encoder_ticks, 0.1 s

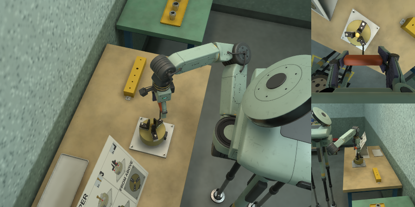R joints 85 112 -53 123 -50 105 18, 519 -75 216, 0 1 -100, 53 -85 -1, 78. Torso joints 620. Base. Camera 349 616 1351, 14 -52 -84, -96 -29 1
3018,3320,1446,3442,1481,3245,2258,78,620,0,0,2048

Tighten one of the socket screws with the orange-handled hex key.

3022,3327,1448,3446,1477,3241,2575,68,619,0,0,2048
